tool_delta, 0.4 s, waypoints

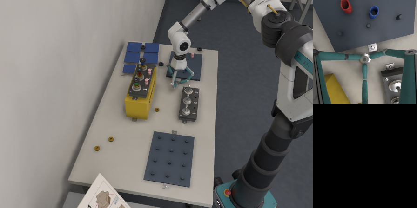R 131 1083 1128, 0 100 0, 59 0 -81, 27, tips 0 -19 166, 18 10 167, -17 10 167. Base. Camera 1063, 1 74 67, 100 -2 0

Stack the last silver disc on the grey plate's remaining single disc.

R498519452500500464485t500504498i492496496m507496496
